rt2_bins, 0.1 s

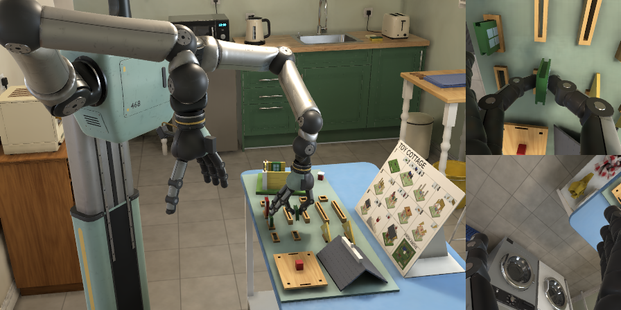R 496 -254 1242, 0 0 -100, 0 100 0, 126, tips 0 -75 145, 23 74 147, 0 74 147, -23 74 147. L 415 359 884, -7 -6 -100, 77 64 -9, 6, tips 0 12 144, 23 -81 144, 0 -11 146, -23 -89 140. Base. Camera 1114 -978 1722, -54 75 -39, 82 57 -3

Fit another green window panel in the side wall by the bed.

0 128 128 128 128 128 128 0 128 128 128 128 128 128 128 128 128 128 128 128 119 147 135 128 129 124 255 128 128 128 128 129 128 128 128 128 128 128 128 128 128 128
